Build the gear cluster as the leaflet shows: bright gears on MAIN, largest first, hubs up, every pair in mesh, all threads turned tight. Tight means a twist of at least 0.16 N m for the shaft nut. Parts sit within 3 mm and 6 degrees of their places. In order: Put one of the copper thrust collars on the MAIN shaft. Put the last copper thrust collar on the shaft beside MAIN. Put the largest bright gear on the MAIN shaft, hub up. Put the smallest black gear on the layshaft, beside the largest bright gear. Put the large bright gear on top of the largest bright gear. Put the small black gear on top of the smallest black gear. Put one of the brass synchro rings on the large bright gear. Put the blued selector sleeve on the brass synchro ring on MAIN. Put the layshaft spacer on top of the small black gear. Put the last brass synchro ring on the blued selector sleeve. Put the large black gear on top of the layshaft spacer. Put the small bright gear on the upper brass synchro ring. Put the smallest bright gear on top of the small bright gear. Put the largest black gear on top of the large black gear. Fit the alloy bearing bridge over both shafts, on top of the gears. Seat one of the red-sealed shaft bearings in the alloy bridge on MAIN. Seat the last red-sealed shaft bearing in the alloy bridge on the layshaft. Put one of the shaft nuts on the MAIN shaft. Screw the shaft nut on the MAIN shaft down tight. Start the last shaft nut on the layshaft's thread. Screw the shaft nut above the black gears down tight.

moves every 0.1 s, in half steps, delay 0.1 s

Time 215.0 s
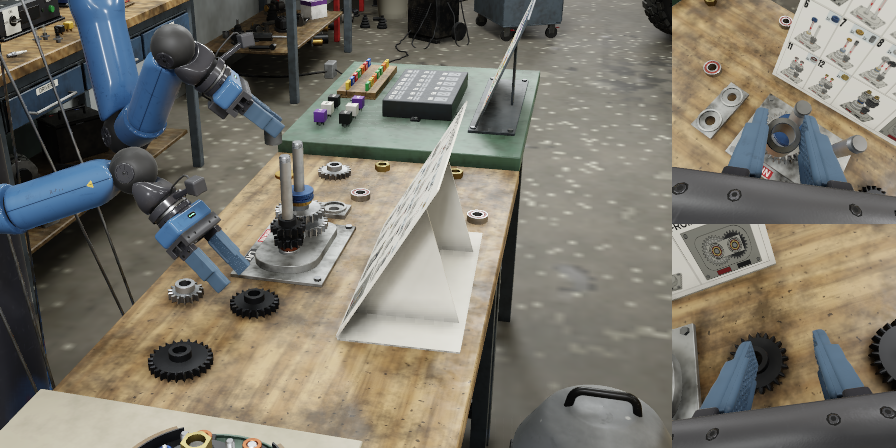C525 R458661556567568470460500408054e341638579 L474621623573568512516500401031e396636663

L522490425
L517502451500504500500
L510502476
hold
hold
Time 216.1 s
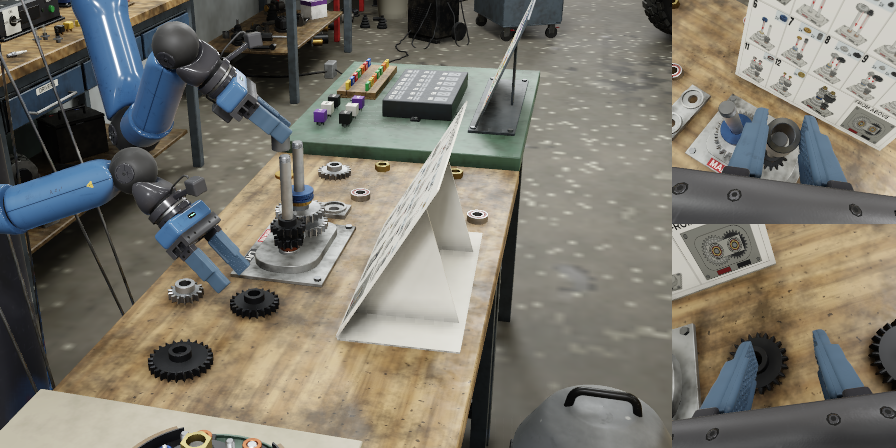C525 R458661556567568470460500408054e341638579 L479618605573568509512500401031e403630650

L502516499
L498516501
L498516501
L498520501
L498524501
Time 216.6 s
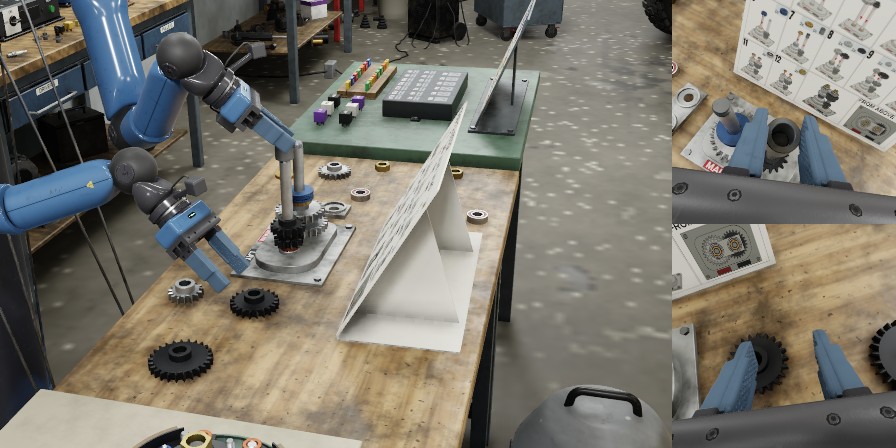C525 R458661556567568470460500408054e341638579 L480623604573568509512500401031e402631652

L498530501
L498536501
L498544501
L498552501
L498562501
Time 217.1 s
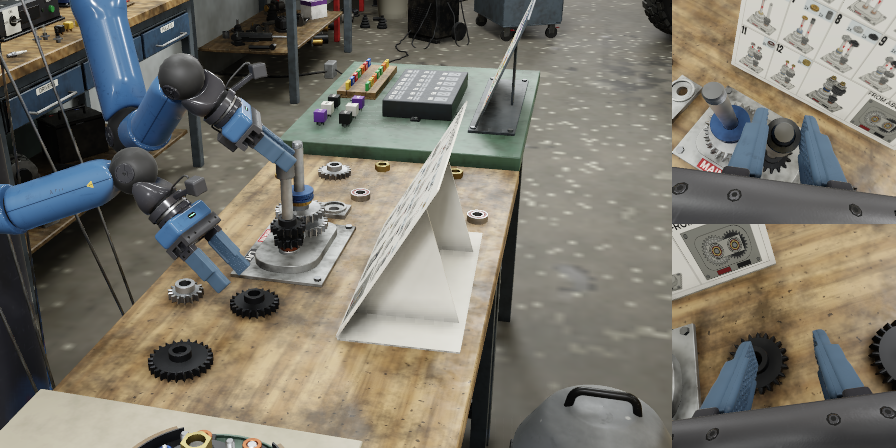C525 R458661556567568470460500408054e341638579 L480632605573568509512500401031e399633656

L498564501
L498554501
L498542501
L498530501
L500520500500500500515
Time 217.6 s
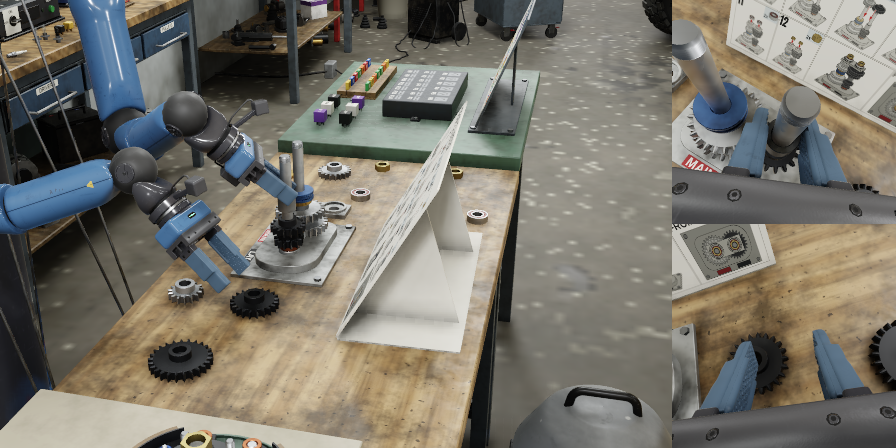C525 R458661556567568470460500408054e341638579 L480648605573568509512500401031e395636662

L498510501
L498502501
hold
hold
hold
